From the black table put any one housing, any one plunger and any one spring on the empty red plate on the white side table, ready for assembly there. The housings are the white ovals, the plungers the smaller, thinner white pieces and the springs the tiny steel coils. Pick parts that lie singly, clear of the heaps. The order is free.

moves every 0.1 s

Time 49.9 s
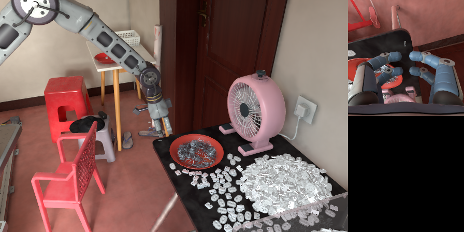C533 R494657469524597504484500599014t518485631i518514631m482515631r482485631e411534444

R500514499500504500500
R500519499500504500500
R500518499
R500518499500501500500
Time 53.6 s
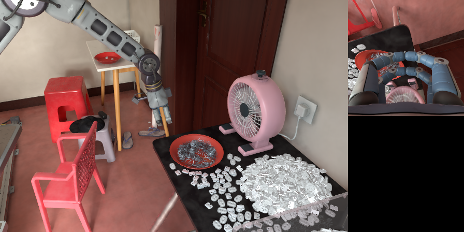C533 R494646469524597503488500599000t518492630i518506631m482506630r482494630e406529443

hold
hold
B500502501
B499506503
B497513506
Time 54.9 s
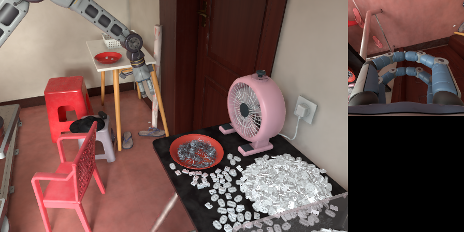C533 R474646523523597505478500598000t518492630i518506631m482506630r482494630e390529488

B494567531
B495571532
B496573533
B498575534
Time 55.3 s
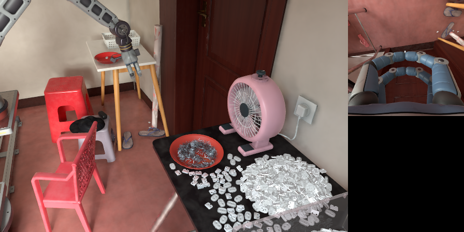C533 R452646576523597507468500595000t518492630i518506631m482506630r482494630e374529527

B500576535
B502577535
B503576534
B505575534
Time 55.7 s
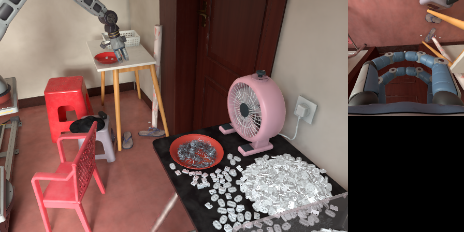C533 R429646626522597510459500591000t518492630i518506631m482506630r482494630e356529569

B507573533
B509570532
B510567530
B510563529
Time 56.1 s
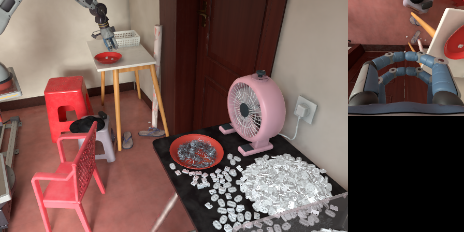C533 R406646670521597512451500587000t518492630i518506631m482506630r482494630e337529608

B511558527
B511552525
B511546522
R500499500501500500500 B510540519
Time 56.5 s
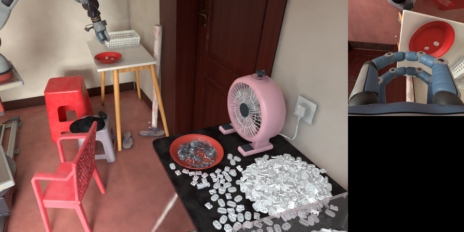C533 R389646700520597513446500584000t518492630i518506631m482506630r482494630e322529638

B509534516
B507528513
B506521510
B505514507
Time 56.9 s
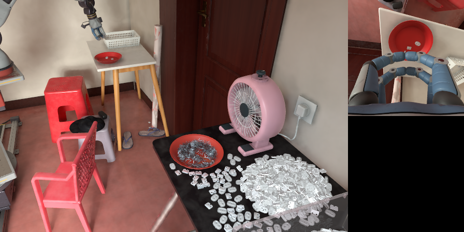C533 R377646720520597514442500582000t518492630i518506631m482506630r482494630e314529654

hold
hold
hold
hold
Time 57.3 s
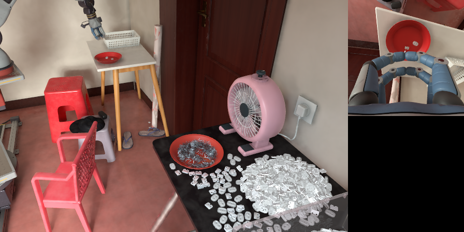C533 R377646721520597514442500581000t518492630i518506631m482506630r482494630e313529656

hold
R505512504
R511525509
R516537513
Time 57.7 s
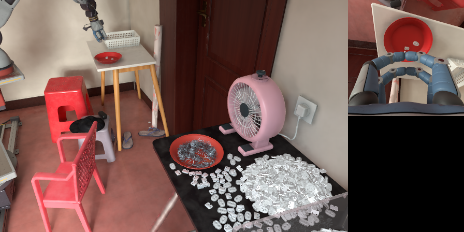C533 R379652723519597514442500581000t518492630i518506631m482506630r482494630e315532658

R516541514
R514544512
R510543509
R506537505
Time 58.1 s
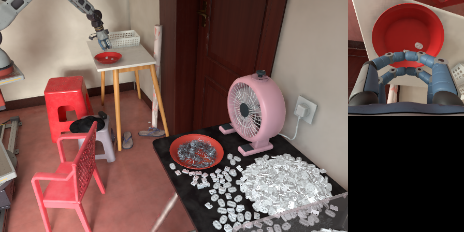C533 R385670728519597514442500581000t518492630i518506631m482506630r482494630e323546666

R502532502
R500518500
hold
hold
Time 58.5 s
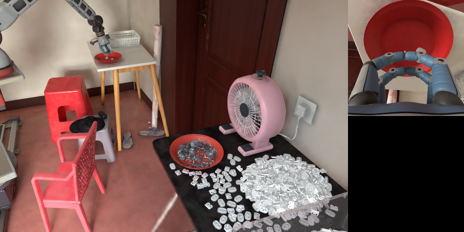C533 R385676728520597514442500581000t518492630i518506631m482506630r482494630e325551668

hold
hold
R500500500
hold
R501500499
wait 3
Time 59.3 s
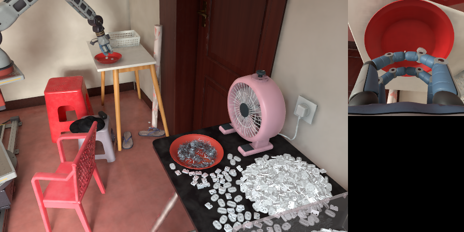C533 R385676728520597515442500581000t518492630i518506631m482506630r482494630e325551668

R500508500
R500517500
R500522499
R500520499
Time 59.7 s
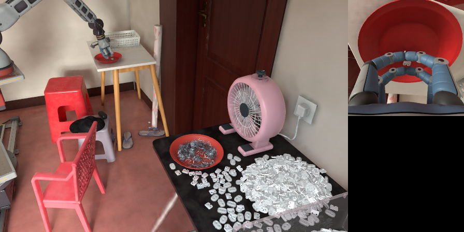C533 R385683728520597514442500581000t518492630i518506631m482506630r482494630e327554669

R500516500
R500512500
R500505500
R500502500
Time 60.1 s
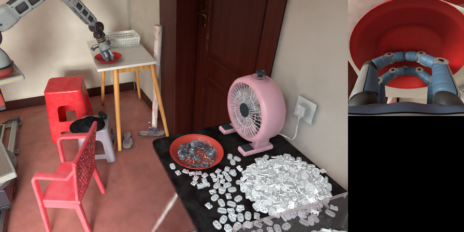C533 R385686728520597515442500581000t518492630i518506630m482506630r482494630e328558670

Rm500495498r500505498
Rt500503498i500495497
Rt500502499i500496498m500496498r500504498
Rt500501499i500499499m500498499r500502499
R500500500t500499500i500501500m500500499r500500499
Rm500501500r500499500
Rt500496500i500505500m500504499r500496499
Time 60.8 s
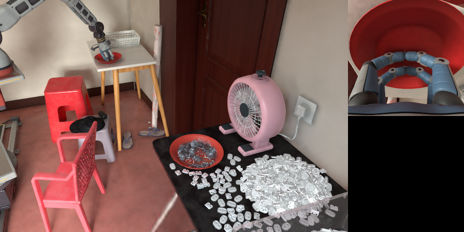C533 R385686728520597514442500581000t518492630i518507630m482507631r482493631e328558670

Rt500493501i500508500m500507500r500493500
R500498500t500490501i500510501m500509500r500491500
R500494500t500492501i500507500
R500488500i500504500
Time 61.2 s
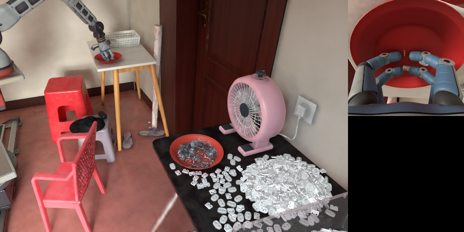C533 R385686728520597514442500581017t518483631i518515631m482515631r482485631e328557670

R500478500t500500499m500502500r500498500
R499467499t500502500
R496457496
R492451492
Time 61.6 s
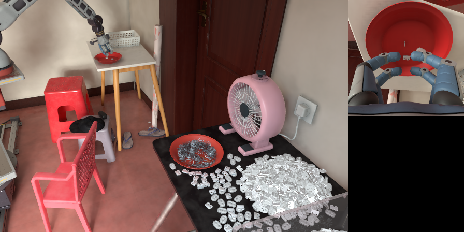C533 R384673727520597515442500581018t518483631i518517630m482517631r482483631e324548667

R486452486
R480458480
R479466478
R482474481
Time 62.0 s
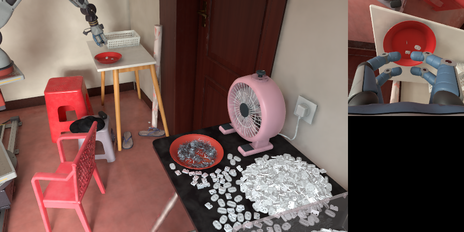C533 R377655720520597515442499581018t518483631i518517631m482517631r482483631e316533658

R489486488
hold
R499500500
hold
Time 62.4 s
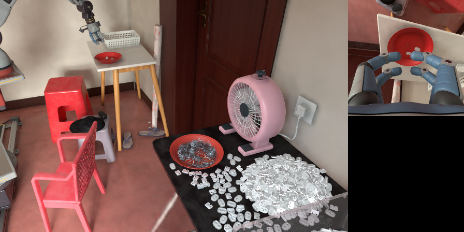C533 R375652717520597515442500581018t518483631i518517630m482517631r482483631e313529655

hold
hold
hold
hold
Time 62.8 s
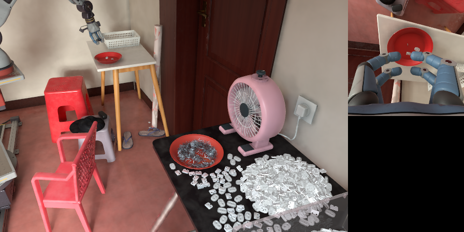C533 R374652717520597515442500581018t518483631i518517630m482517631r482483631e313529656

hold
hold
hold
hold
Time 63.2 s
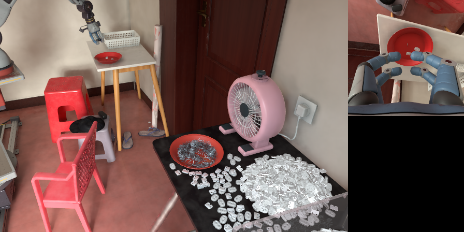C533 R374652717520597515442500581018t518483631i518517630m482517631r482483631e313529656

done
